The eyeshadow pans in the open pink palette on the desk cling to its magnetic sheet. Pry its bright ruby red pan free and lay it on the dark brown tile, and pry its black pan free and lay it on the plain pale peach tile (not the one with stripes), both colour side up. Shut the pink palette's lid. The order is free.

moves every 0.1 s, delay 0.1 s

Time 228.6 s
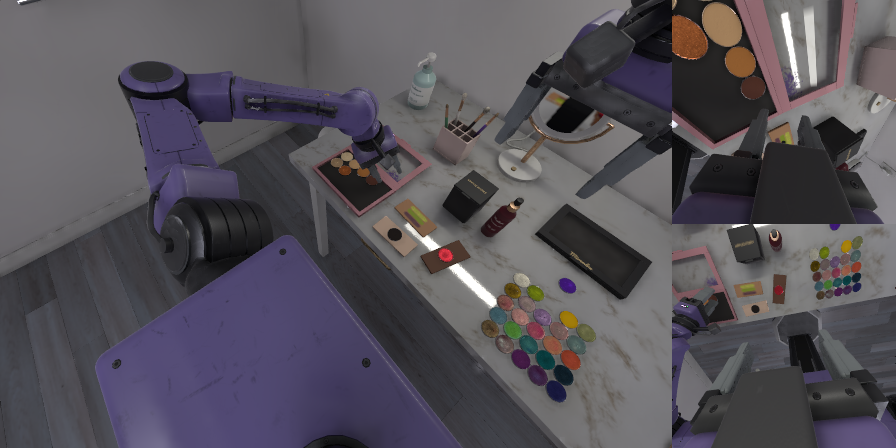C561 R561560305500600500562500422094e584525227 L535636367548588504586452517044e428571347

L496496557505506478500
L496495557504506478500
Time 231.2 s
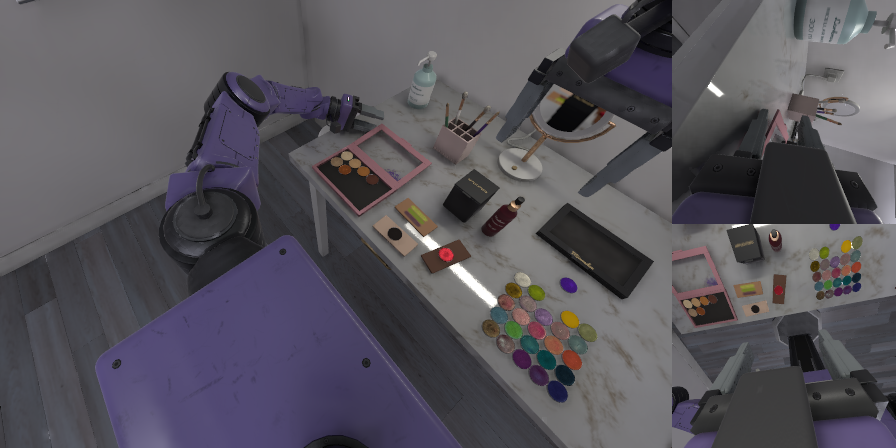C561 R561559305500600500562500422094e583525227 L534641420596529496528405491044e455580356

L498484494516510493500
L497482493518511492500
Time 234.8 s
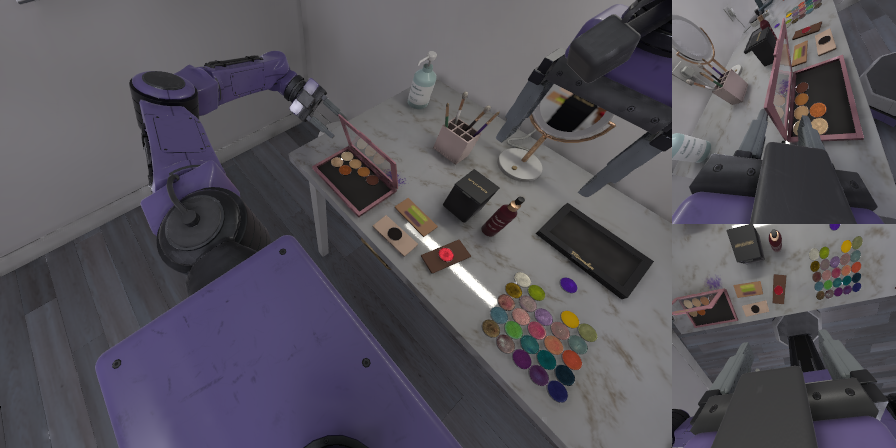C561 R561559305500600500562500422094e583525227 L503626395577543453436561452044e430574348

L489513488520511494500
L489515488520511494500e487499491
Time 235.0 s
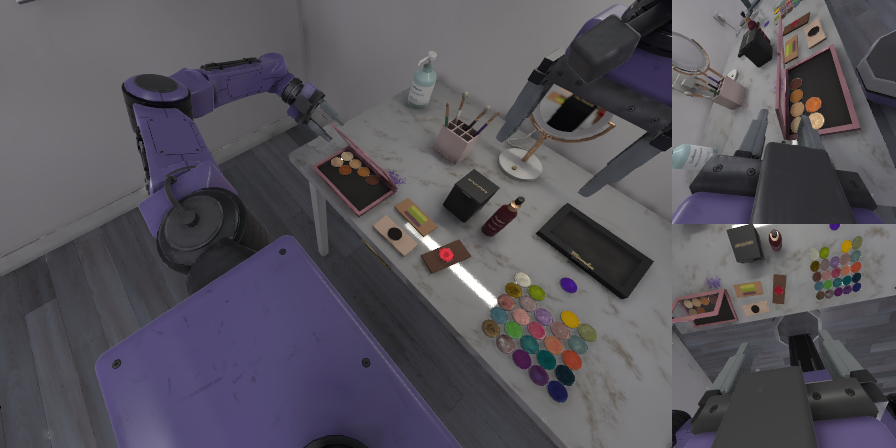C561 R561559305500600500562500422094e583525227 L500628393575547453436570467044e427574346

L490517488520512494500
L490519488519512493500
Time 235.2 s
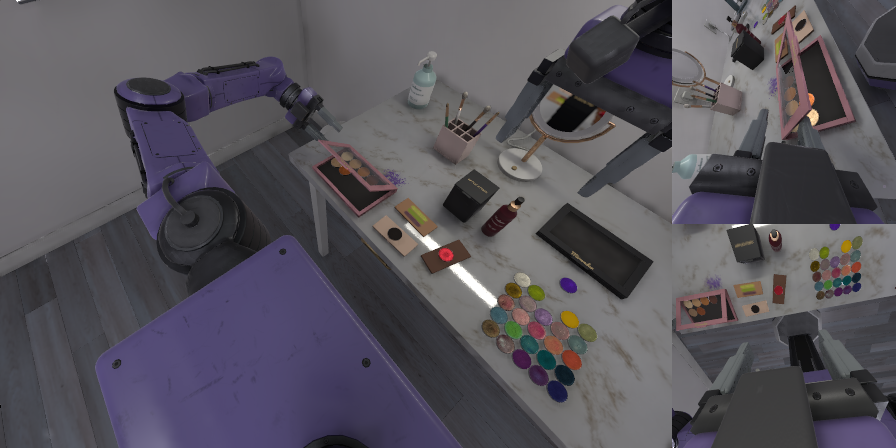C561 R561560305500600500562500422094e583525227 L498631391574550454437575480044e425575345

L491521489518512492500
L492520492516511492500
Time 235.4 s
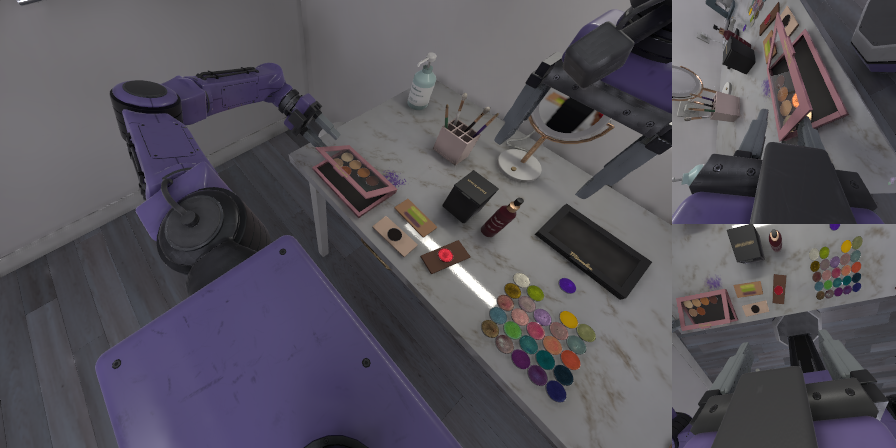C560 R561560305500600500562500422094e584525227 L497635389572552455439579493044e423575344

L493518494514510492500
L493515499510507495500
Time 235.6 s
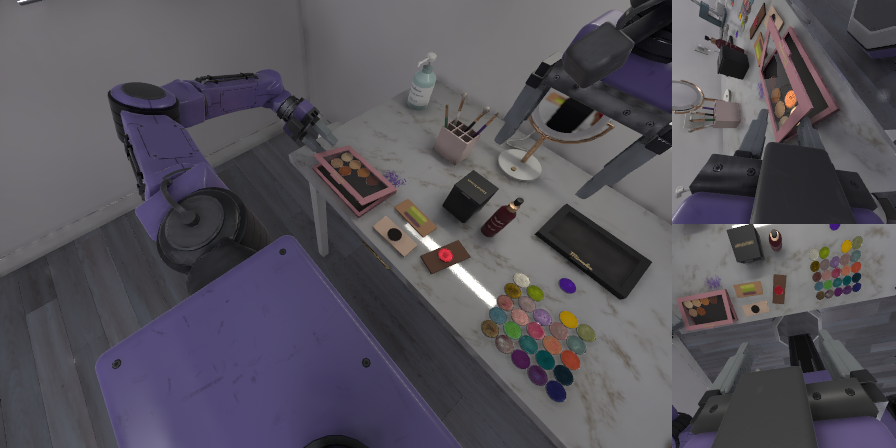C561 R561560305500600500562500422094e584525227 L496638387572553455443582505044e422575343

L492511504506504497500
L490506510
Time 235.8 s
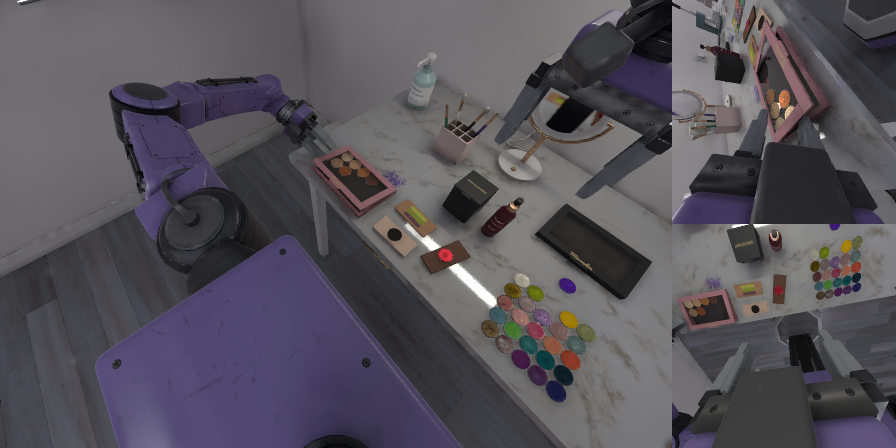C561 R561560305500600500562500422094e584525227 L494641387572553455446583512044e422575343

L489500514
L487486517
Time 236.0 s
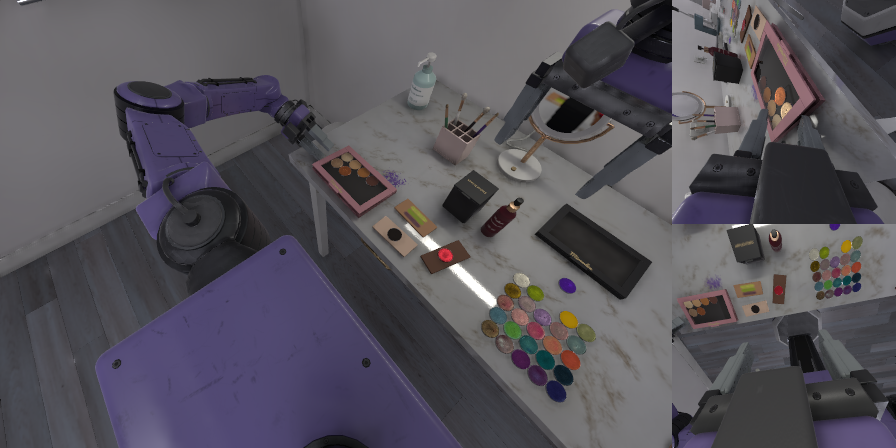C561 R561560305500600500562500422094e584525227 L493642389572553455447584513044e423575344

L486472518
L486465517
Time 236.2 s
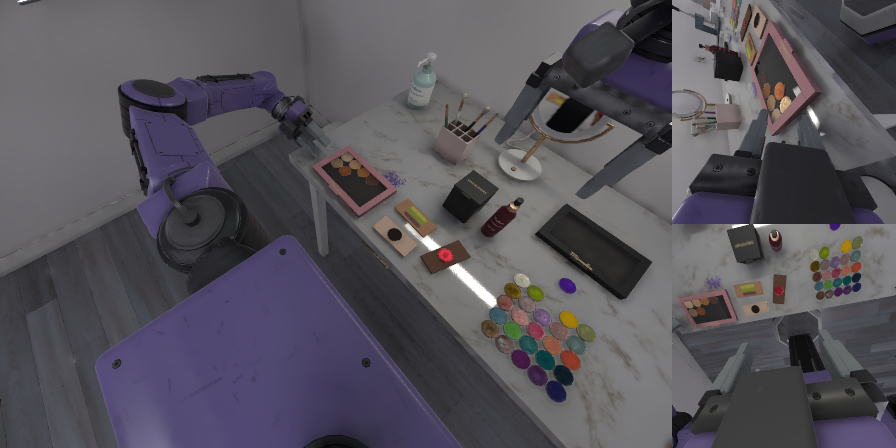C561 R561560305500600500562500422094e584525227 L491641391572553455447583513044e425575345

L489468514
L493479508
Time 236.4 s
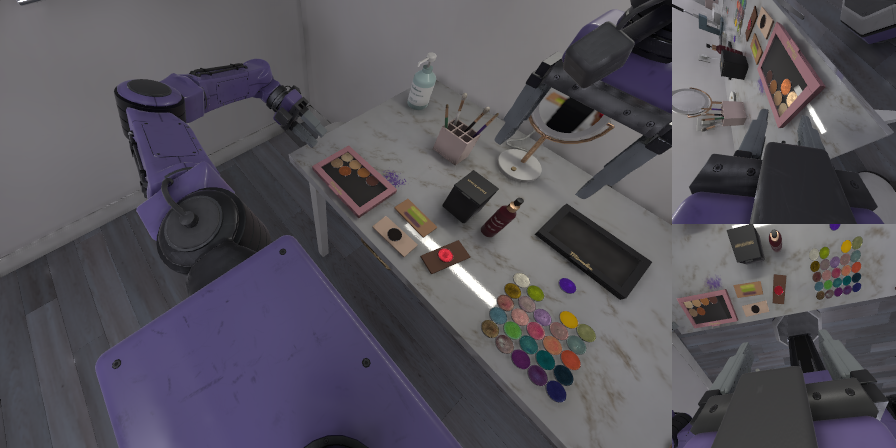C561 R561560305500600500562500422094e584525227 L488635394572553455447583514044e424575344

L497489504
hold
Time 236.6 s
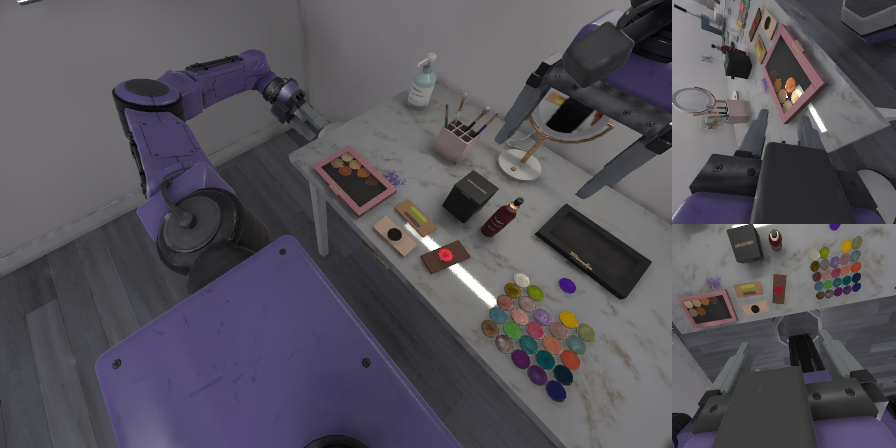C560 R561560305500600500562500422094e584525227 L487630396572553455447583514044e424575345

hold
hold
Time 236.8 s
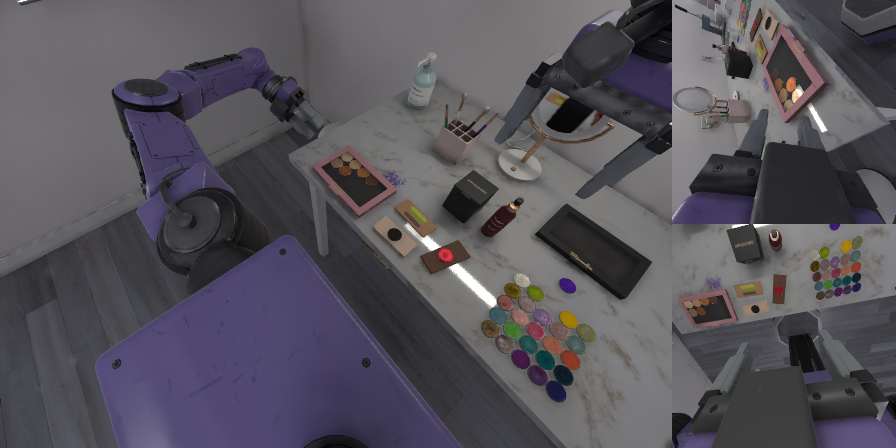C561 R561560305500600500562500422094e584525227 L487629396572553455447583513044e424575344

hold
hold
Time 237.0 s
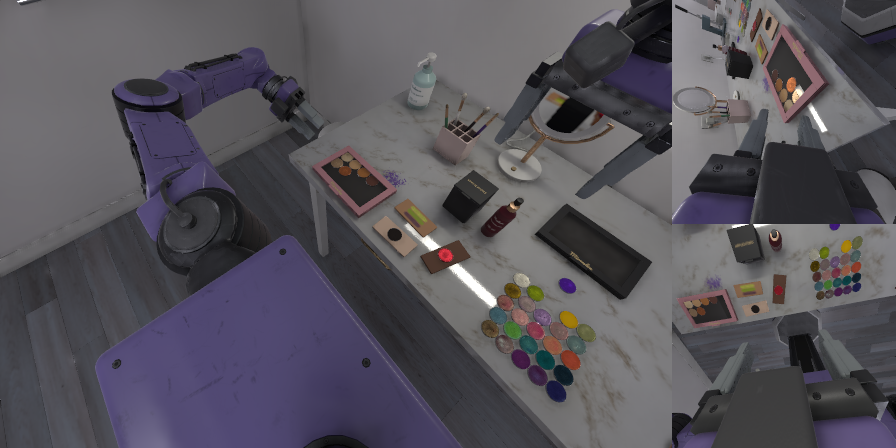C561 R561560305500600500562500422094e584525227 L487629397572553455447583513044e424575344

hold
hold
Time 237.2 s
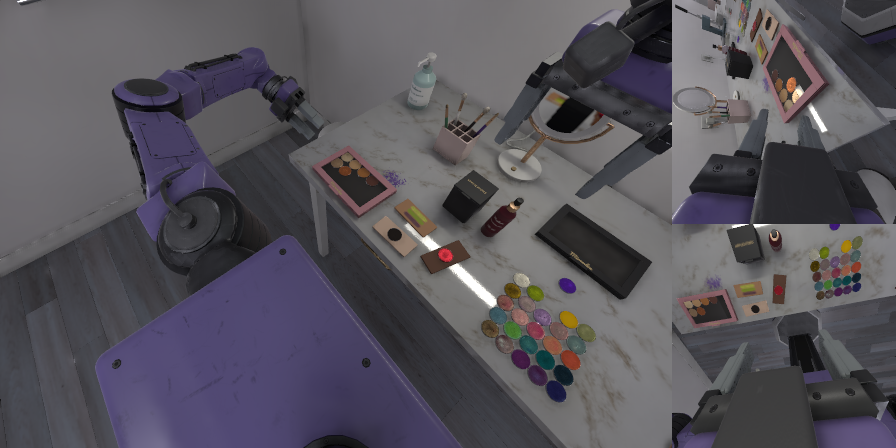C561 R561560305500600500562500422094e584525227 L487629396572553455447583513044e424575344

hold
hold
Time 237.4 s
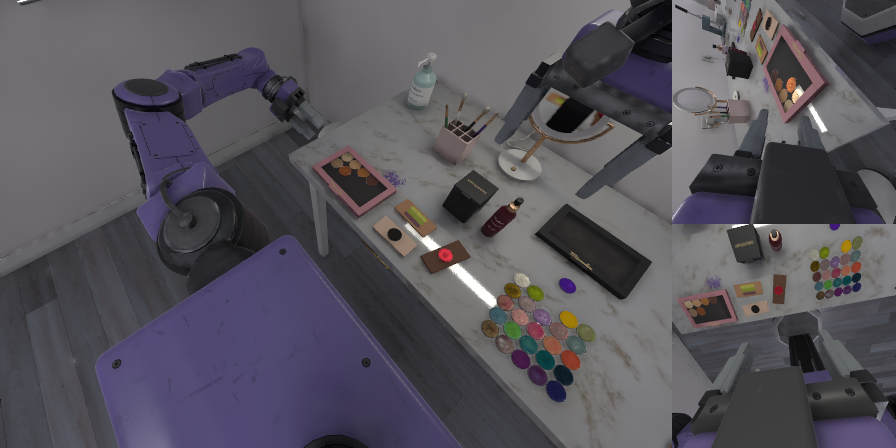C561 R561560305500600500562500422094e584525227 L487629396572553455447583513044e424575344

done
